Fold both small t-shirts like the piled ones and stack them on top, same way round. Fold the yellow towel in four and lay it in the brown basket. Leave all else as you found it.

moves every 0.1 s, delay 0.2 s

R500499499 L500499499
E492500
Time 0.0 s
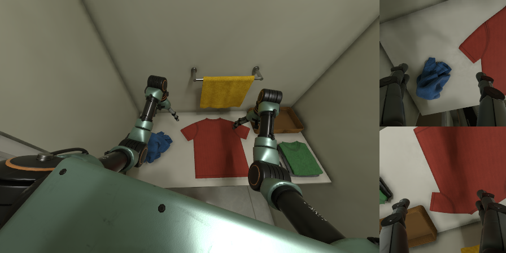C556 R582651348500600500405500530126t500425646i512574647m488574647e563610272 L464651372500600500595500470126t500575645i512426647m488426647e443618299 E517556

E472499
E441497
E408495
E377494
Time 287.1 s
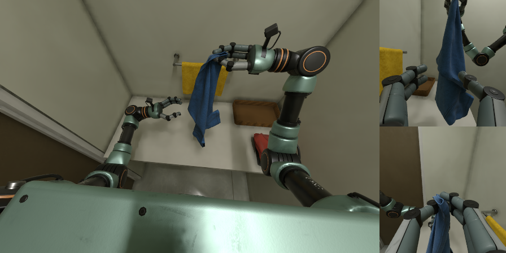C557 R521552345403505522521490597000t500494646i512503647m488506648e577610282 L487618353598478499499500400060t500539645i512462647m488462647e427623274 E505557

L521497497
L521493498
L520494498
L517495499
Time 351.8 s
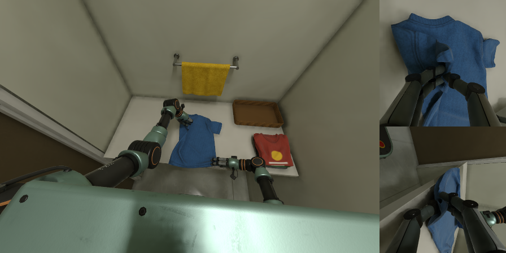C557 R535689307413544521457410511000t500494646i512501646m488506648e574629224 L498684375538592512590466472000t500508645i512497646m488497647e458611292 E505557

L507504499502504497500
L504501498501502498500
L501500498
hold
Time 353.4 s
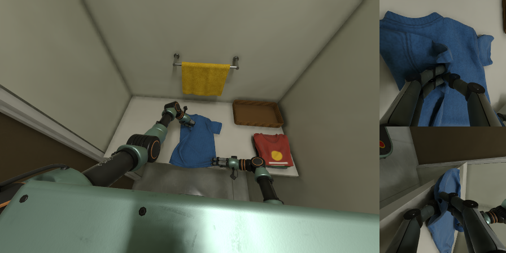C557 R535689307413544521457410511000t500494646i512501646m488506648e574629224 L503688375546588510584460464000t500508645i512497646m488497647e458608296 E505557

hold
L500500498
hold
hold
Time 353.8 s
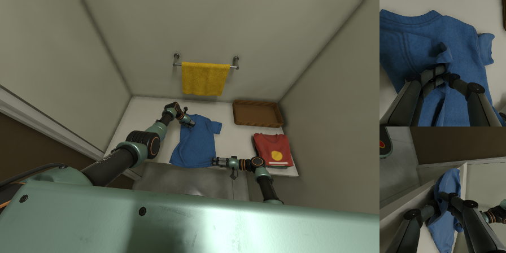C557 R535689307413544521457410511000t500494646i512501646m488506648e574629224 L503690375547588510583460461000t500508645i512497646m488497647e458605299 E505557

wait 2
L500497499t500472482i500521488
L500496499t500479487i500514491m500516490
L500495498t500497496i500497498m500498497
L500496498t500514500i500482500m500481499
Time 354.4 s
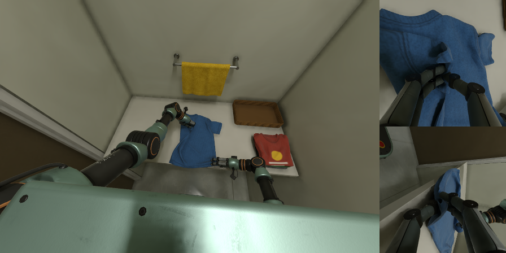C557 R535689307413544521457410511000t500494646i512501646m488506648e574629224 L504690375547588510583460462000t500508645i512497646m488497647e458605299 E505557

L500496498499500499500t500519501i500479501m500478500
L500496499t500521502i500478501m500477501
L500495499t500510501i500489501m500489501
L500495499t500503500i500497500m500497500
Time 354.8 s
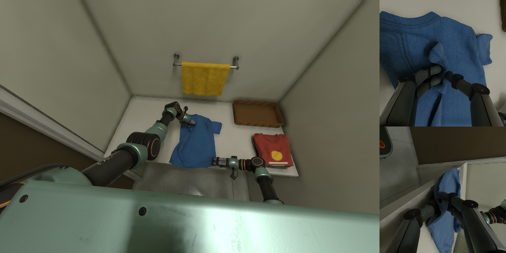C557 R535689307413544521457410511000t500494646i512501646m488506648e574629224 L504688375548587510583459462016t500517644i512485646m488485646e458606298 E505557

L500496498t500499500m500501500
L500496498
L500497498
hold
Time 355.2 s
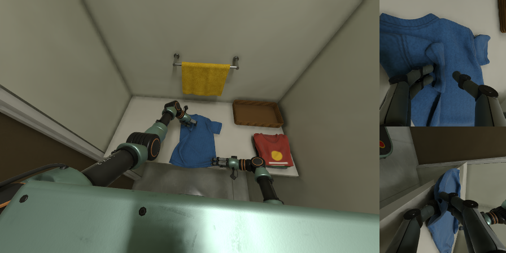C557 R535689307413544521457410511000t500494646i512501646m488506648e574629224 L504687375548587509583459462036t500527645i512474646m488474646e458606298 E505557

hold
hold
hold
L499498499
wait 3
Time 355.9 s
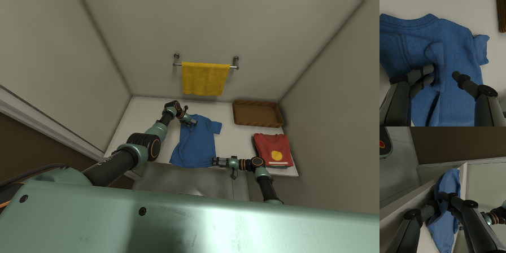C557 R535689307413544521457410511000t500494646i512501646m488506648e574629224 L504687375548587509583459462035t500527645i512475646m488474646e458607297 E505557

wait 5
R498499500 B500499500
R496499500 B500497500
R493499500 B500494500
R491499500 B500491500
R489500500 B500489500
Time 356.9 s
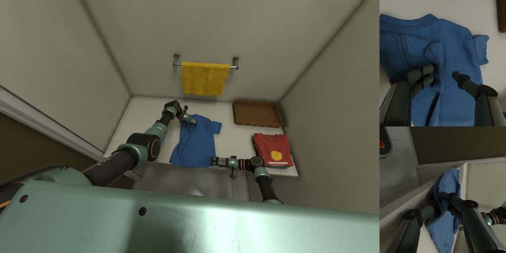C557 R534688307413544521457410511000t500494646i512501646m488506648e574629224 L504687375548587509583458462035t500527645i512475646m488474646e458607297 E505557

R488500500 B500487500
R485499500 B500485499
R484499500 B500484499
R484499501 B500484500
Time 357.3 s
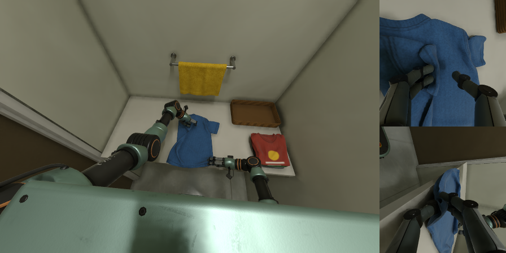C557 R529689308413544521457410510000t500494646i512501646m488506648e570629224 L504687375548587509583459462035t500527645i512475646m488474646e457607297 E505557

R485499501 B500485500
R485499501 B500486500
R486499500 B500487500
R487499500 B500488500
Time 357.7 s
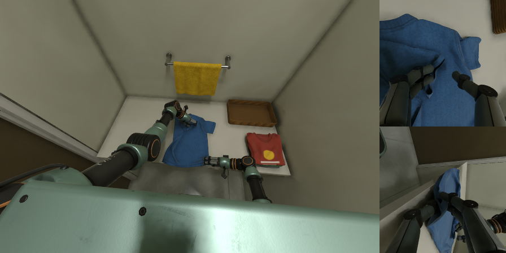C557 R523689309413544521457410511000t500494646i512501646m488506648e564630224 L504687375548587509583459462035t500527645i512475646m488474646e457607297 E505557

R490499500 B500490499
R493499500 B500493499
R495499500 B500495500
hold
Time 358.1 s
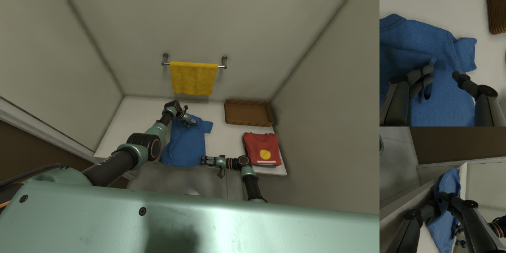C557 R518689309413544521457410511000t500494646i512501646m488506648e561630224 L504687375548587509583459462035t500527645i512475646m488474646e457607297 E505557

R498499499
hold
hold
hold
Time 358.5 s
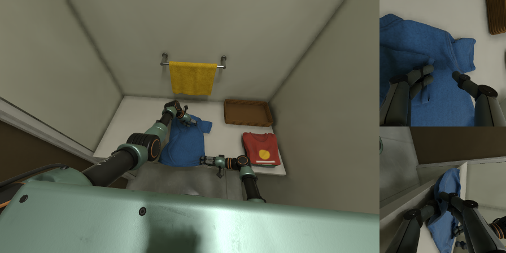C557 R517689309413544521457410511000t500494646i512501646m488506648e561630224 L504687375548587509583459462035t500527645i512475646m488474646e458607297 E505557

hold
hold
hold
hold
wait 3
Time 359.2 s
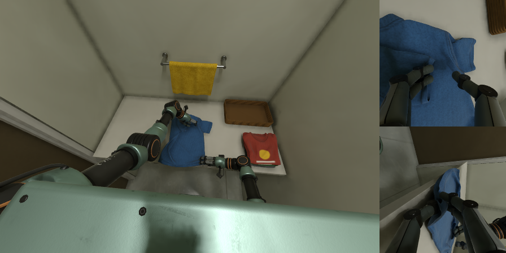C557 R517689309413544521457410511000t500494646i512501646m488506648e561630224 L504687375548587509583459462035t500527645i512475646m488474646e458607297 E505557

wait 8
L500497498
L501490496
L501482493
L495477486499500501500
L487477480499499503500
L479481474498499504500
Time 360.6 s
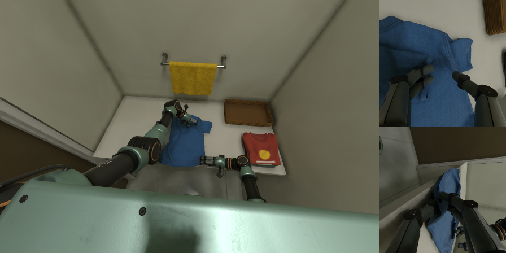C557 R517689309413544521457410511000t500494646i512501646m488506648e561630224 L505683374548587509583459462035t500527645i512475646m488474646e459610294 E505557

L475487472498499504500
L471491472497499505500
L470494472497498506500
L470496472497498506500
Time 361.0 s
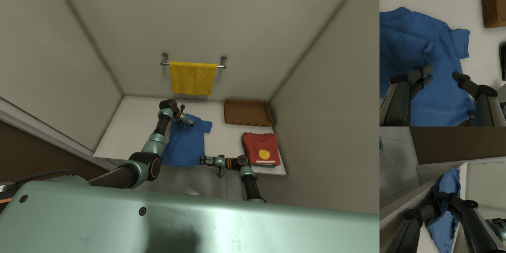C557 R517688309413544521457410510000t500494646i512501646m488506648e560630225 L497675365544590508585462464035t500527645i512475646m488474646e457619282 E505557

L470497470497499505500
L470498470497499505500
L471500470497498506500
L472502469497498506500
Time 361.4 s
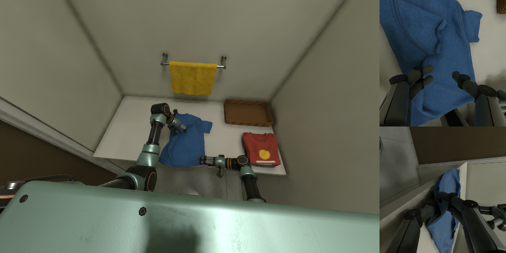C557 R517689309413544521457410511000t500494646i512501646m488506648e561630225 L485674353536593506589468467035t500527645i512475646m488474646e453625271 E505557

L473502469497499505500
L473504468496499506500
L475506468497498506500
L476508468497498506500
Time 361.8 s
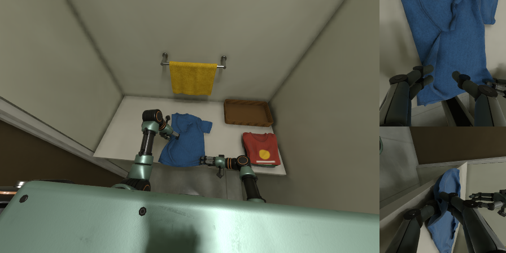C557 R517689309413544521457410511000t500494646i512501646m488506648e561630225 L473674341529596503592473471035t500527645i512475646m488474646e448628261 E505557

L476508467497498506500
L476508467497499506500
L477508468497499505500
L481507474497499504500
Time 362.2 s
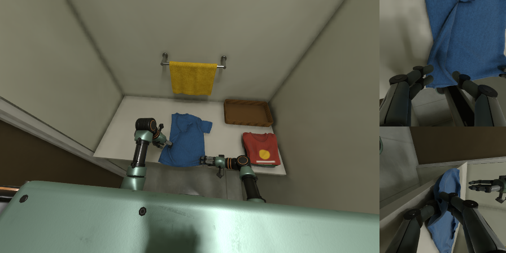C557 R517689309413544521457410511000t500494646i512501646m488506648e561630225 L462677328520598500595480474035t500527645i512475646m488474646e443630250 E505557

L486505482498499503500
L493502491499499502500
hold
hold
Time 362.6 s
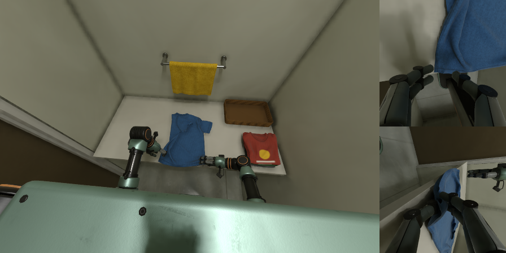C557 R517689310413544521457410511000t500494646i512501646m488506648e561630225 L454681318515599497596485476035t500527645i512475646m488474646e437631241 E505557

hold
hold
hold
L501500499
hold
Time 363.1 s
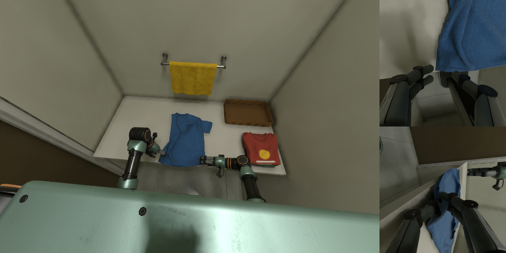C557 R517689310413544521457410511000t500494646i512501646m488506648e561630225 L453681317514599497596486477035t500527645i512475646m488474646e437631241 E505557

hold
hold
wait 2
L500502499500500501500
L501506500501500502500
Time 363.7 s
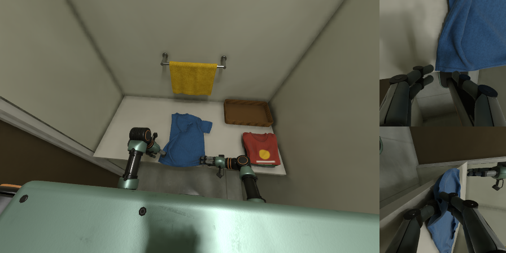C557 R517689310413544521457410511000t500494646i512501646m488506648e561630225 L454681317514599497596486477035t500527645i512475646m488474646e437631240 E505557

L503510500501500503500
L503512500501501503500
L504513500501501503500
L503514500501500503500
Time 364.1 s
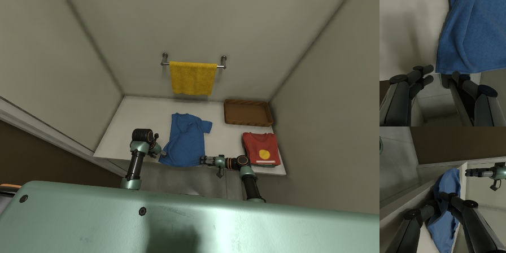C557 R517689310413544521457410511000t500494646i512501646m488506648e561630225 L454684317511599497597489477035t500527645i512475646m488474646e440631240 E505557

L502514499501500503500
L500513499
L500511499
L500508499
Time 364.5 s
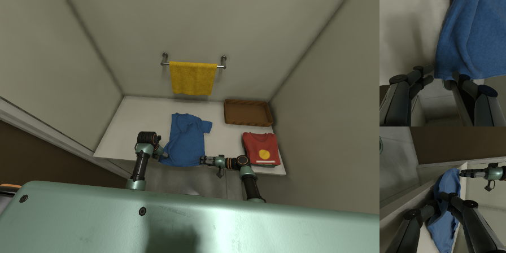C557 R517689310413544521457410511000t500494646i512501646m488506648e561630225 L455690318507600498597493476035t500527645i512475646m488474646e444631240 E505557

L500503500
hold
hold
hold
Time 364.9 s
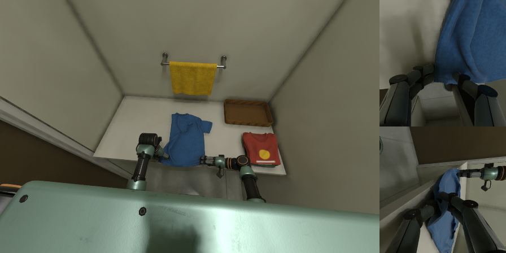C557 R517689310413544521457410511000t500494646i512501646m488506648e561630225 L455693318507600499597493476035t500527645i512475646m488474646e444631240 E505557

Lt500496500i500504500m500504500
L501499499
L501499499500500501500t500496500i500504500m500504500
L502499498t500496500i500504500m500504500
L502499498501500502500t500496500i500504500m500504500
L502500499t500496500i500504500m500504500
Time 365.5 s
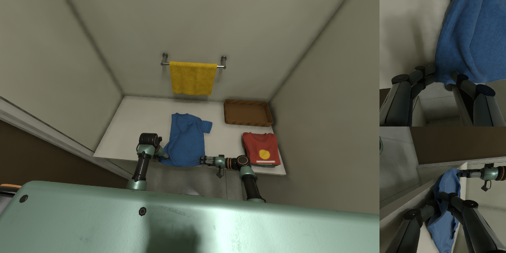C557 R517689310413544521457410511000t500494646i512501646m488506648e561630225 L455693318506600499597494476027t500523645i512478646m488478646e444631240 E505557

L502501499t500496500i500504500m500504500
L502502499500500501500t500496500i500504500m500504500
L502502498500500502500t500496500i500504500m500504500
Lt500496500i500504500m500504500
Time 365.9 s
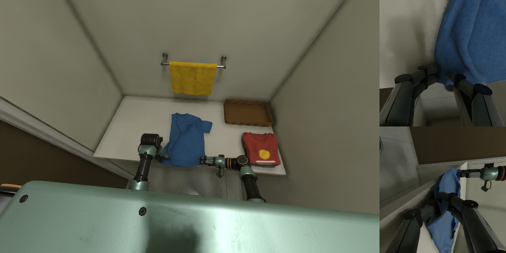C557 R517689310413544521457410511000t500494646i512501646m488506648e561630225 L456693318504600499597496476018t500518645i512483646m488482646e446630239 E505557

L502502498500500501500t500496500i500504500m500504500
Lt500496500i500504500m500504500
L500501499t500496500i500504500m500504500
Lt500496501i500504501m500504501
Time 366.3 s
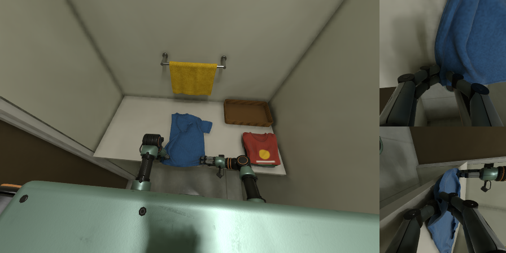C557 R517689310413544521457410511000t500494646i512501646m488506648e561630225 L457694318502600499597498476009t500514645i512487646m488487646e448630239 E505557

Lt500496500i500504500
Lt500496500i500504500m500504500
Lt500495500i500505500m500506500
Lt500495500i500505500
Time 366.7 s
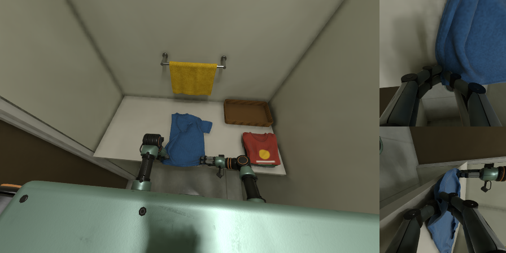C557 R517689310413544521457410511000t500494646i512501646m488506648e561630225 L457694318502600499597498476002t500510646i512491647m488491647e449630239 E505557

Lt500500499i500506500m500506500
Lt500500499i500507499m500507499
Lt500496499i500503499m500503499
Lt500484493i500510494m500511494
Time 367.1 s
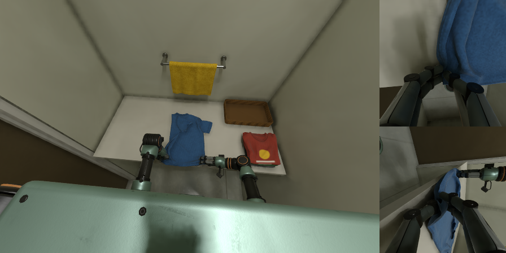C557 R517689310413544521457410510000t500494646i512501646m488506648e561630225 L457693318502600499597498476000t500510646i512494648m488494648e449630239 E505557

Lt500473486i500518490m500518490
Lt500468480i500524486m500524486
L499501498500499500500
L499498498
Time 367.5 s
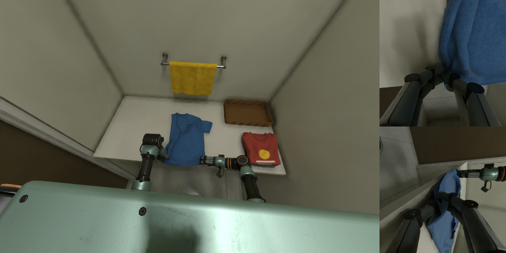C557 R517689310413544521457410511000t500494646i512501646m488506648e560630225 L457694318502600499597498476000t500508646i512495647m488495647e448630239 E505557

L499495497500498500500i500523487
L499491496500497500500
L499488496500496499500
L500487496500496498500
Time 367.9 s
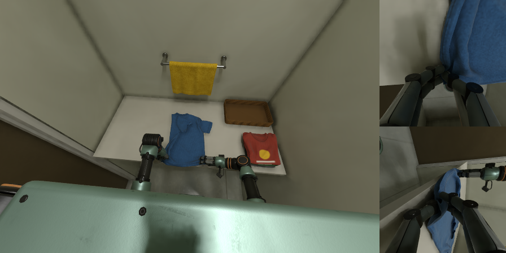C557 R517689310413544521457410511000t500494646i512501646m488506648e561630225 L457692317502600499598498478000t500506645i512496646m488495647e449630238 E505557

L501487497500496497500
L503488497499497496500
L505489497499497495500
L507491496499497494500
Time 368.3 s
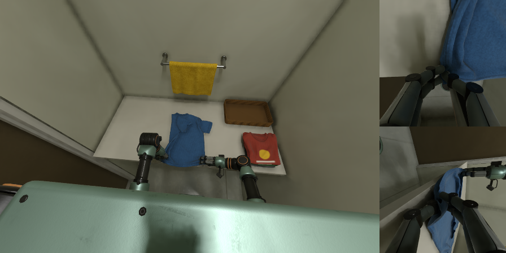C557 R517688310413544521457410511000t500494646i512501646m488506648e561630225 L457687316505600500598495483000t500506645i512496646m488495647e448630237 E505557

L508492496499497493500
L509492496499497493500
L508492497499497493500
L506494497500498495500
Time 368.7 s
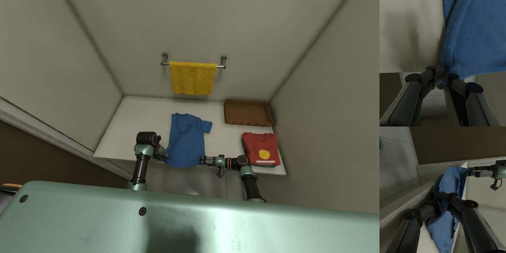C557 R517689310413544521457410511000t500494646i512501646m488506648e561630225 L460684315514599498598486488000t500506645i512496646m488495647e446630236 E505557

L503497498500499497500
hold
L500499499
hold
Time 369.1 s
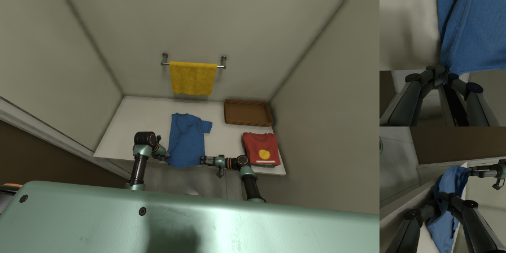C557 R517689310413544521457410511000t500494646i512501646m488506648e561630225 L463682314520598498597480490000t500506645i512496646m488495647e445630236 E505557

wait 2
L503499499500499498500
L506499498500498496500
L508500498500497494500
L510500498500497492500
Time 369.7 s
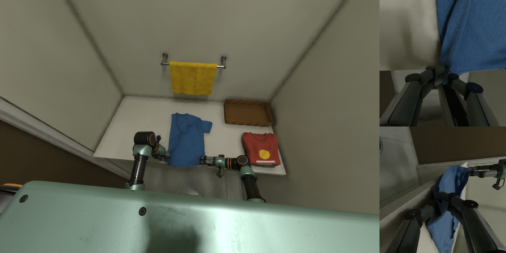C557 R517689310413544521457410511000t500494646i512501646m488506648e561630225 L463682314521598498597479491000t500506645i512496646m488495647e444630236 E505557

L511500497499497492500
L511501497499497492500
L511502498500497493500
L511504498500497493500
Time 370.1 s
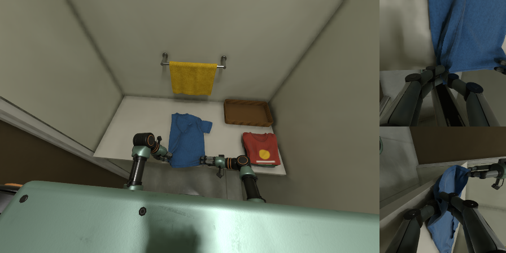C557 R517689310413544521457410511000t500494646i512501646m488506648e561630225 L468682313531595498595469495000t500506645i512496646m488495647e443630235 E505557

L511505498500498494500
L510505498500498495500
L510506499500498495500
L509507498500498495500
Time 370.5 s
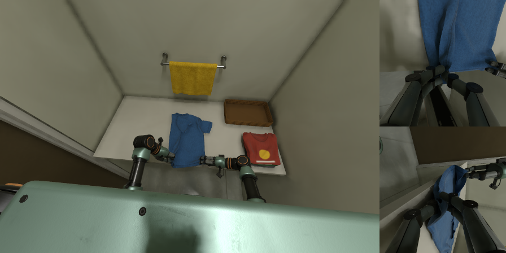C557 R517689310413544521457410511000t500494646i512501646m488506648e561630225 L472684313540592499592460499000t500506645i512496646m488495647e442630234 E505557

L509507499501498496500
L509507498501498496500
L508505499
L505503499500499498500
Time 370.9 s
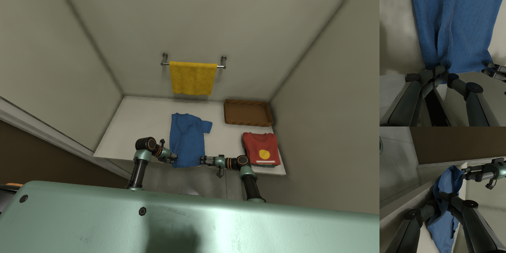C557 R517689310413544521457410511000t500494646i512501646m488506648e561630225 L476687312546589500589454501000t500506645i512496646m488495647e443630233 E505557

hold
L500500499500500499500
hold
hold
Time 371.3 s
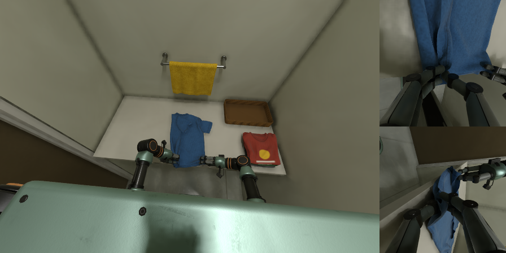C557 R517689310413544521457410511000t500494646i512501646m488506648e561630225 L479688312548588501587452503000t500506645i512496646m488495647e443630233 E505557

L500499499
hold
L497495500500500501500
L492491501500500502500
L487488502500500503500
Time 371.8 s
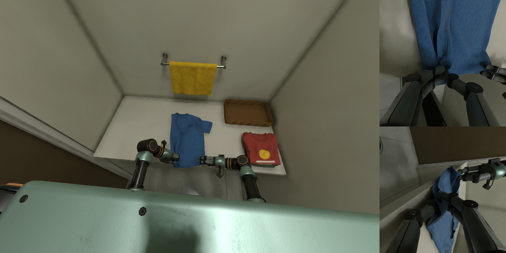C557 R517689310413544521457410511000t500494646i512501646m488506648e561630225 L479688312549587501587451502000t500506645i512496646m488495647e443630233 E505557

L483487502500500504500
L481488502500501506500
L479491503500501507500
L478494504500500508500
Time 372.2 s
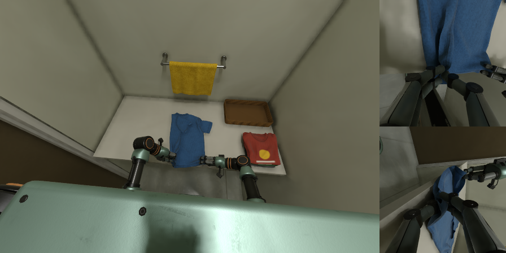C557 R517689310413544521457410511000t500494646i512501646m488506648e561630225 L473684314544590501590456502000t500506645i512496646m488495647e440630233 E505557

L477498504499500509500
L478502504500500509500i500522487
L480505504500500509500
L484506502500500508500
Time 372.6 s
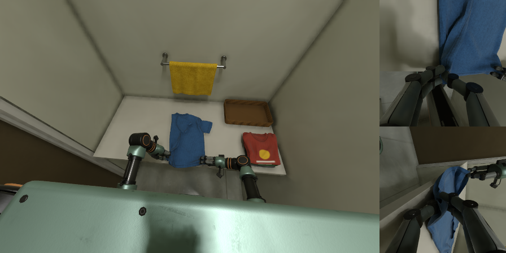C557 R517689310413544521457410511000t500494646i512501646m488506648e561630225 L464682316533594500594467502000t500506645i512496646m488495647e436630236 E505557

L489505501500500506500
L495503500
L498500500
hold
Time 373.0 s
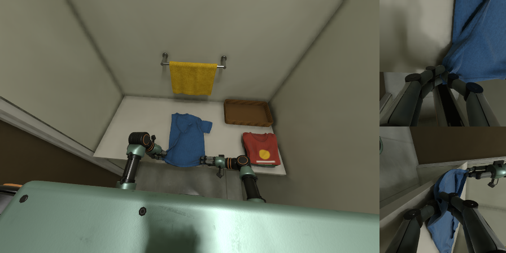C557 R517689310413544521457410511000t500494646i512501646m488506648e561630225 L458685317524597501597476502000t500506645i512496646m488495647e435630237 E505557

hold
hold
hold
hold
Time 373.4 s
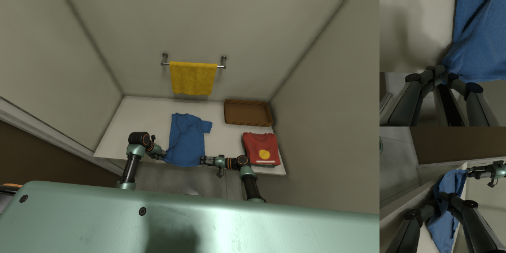C557 R517689310413544521457410511000t500494646i512501646m488506648e561630225 L457685317524597501597476502000t500506645i512496646m488495647e434630237 E505557

L498501498500500502500
L496503497500500503500
L494505495499500505500
L492505495499499506500
L493504496500499506500
L495503497500500504500
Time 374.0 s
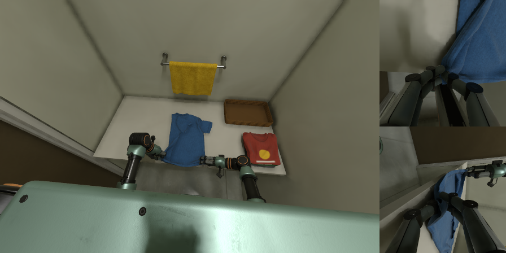C557 R517689310413544521457410511000t500494646i512501646m488506648e561630225 L456686316520598500598480502000t500506645i512496646m488495647e435630237 E505557

hold
L499500498500500501500
hold
hold
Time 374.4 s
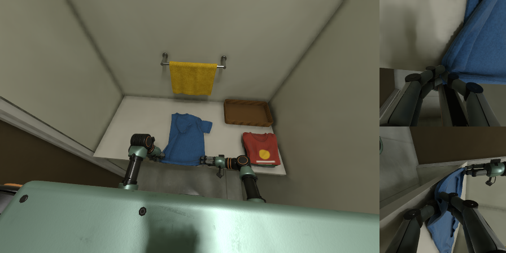C557 R517689310413544521457410511000t500494646i512501646m488506648e561630225 L453688315514599500599486502000t500506645i512496646m488495647e437630236 E505557

hold
hold
L502497499
L505494499500500499500
L508490499500500498500
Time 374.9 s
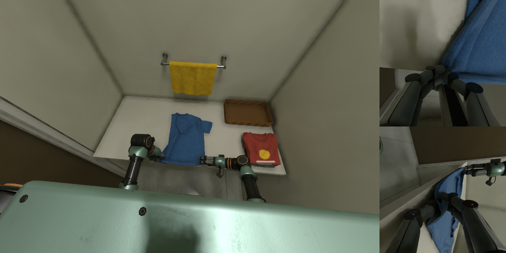C557 R517689310413544521457410511000t500494646i512501646m488506648e561630225 L453688315514599500599486503000t500506645i512496646m488495647e437630236 E505557

L510489498501500497500
L512490498501500496500
L514491497500500495500
L515493498500500495500
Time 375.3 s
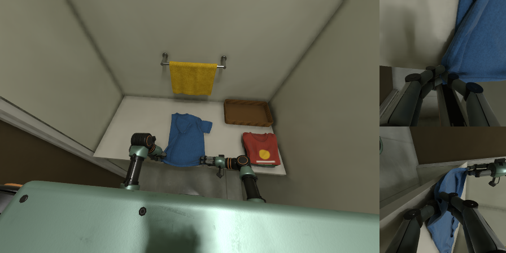C557 R517689310413544521457410511000t500494646i512501646m488506648e561630225 L457684315517599501599483502000t500506645i512496646m488495647e439630235 E505557

L515494498500500495500
L515497498500500494500
L516498497500500493500
L515501497501500494500
